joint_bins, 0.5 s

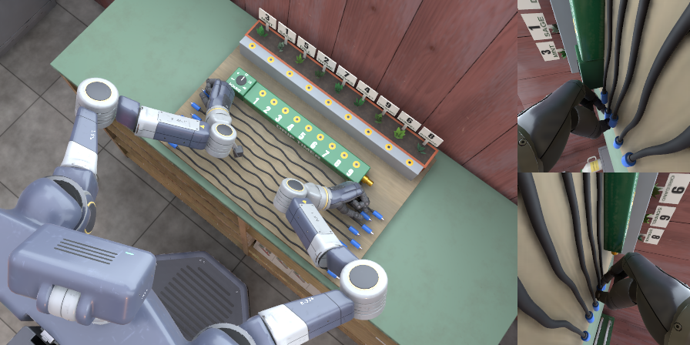R joints 22 81 -120 83 28 -93 61, 557 -249 27, 1 -81 -58, 100 1 0, 0, tips 14 37 125, 16 59 127, 6 44 66, -10 40 58, -21 39 53. L joints 34 69 -107 85 11 -95 47, 553 289 26, -1 81 -59, -100 -2 -1, 0, tips 14 -36 124, 16 -58 125, 6 -44 67, -10 -40 59, -21 -40 54. Torso joints 587. Base. Camera 170 -211 1363, 21 17 -96, 64 -77 1

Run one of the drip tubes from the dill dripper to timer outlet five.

121 130 136 129 132 119 125 0 127 123 130 127 132 130 128 129 127 127 130 128 128 129 127 137 129 126 132 126 132 126 0 127 132 130 127 123 130 128 128 127 128 126 127 128 127 127 128 128 128 128
